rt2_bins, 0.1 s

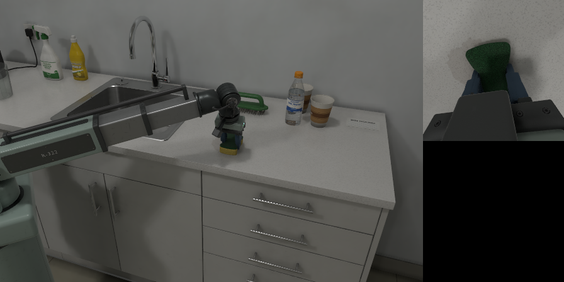R 824 -110 932, 20 20 -96, 71 -71 0, 41. Camera 266 -1102 1617, 37 77 -51, 90 -43 0

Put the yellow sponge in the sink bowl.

0 126 134 128 128 128 128 151
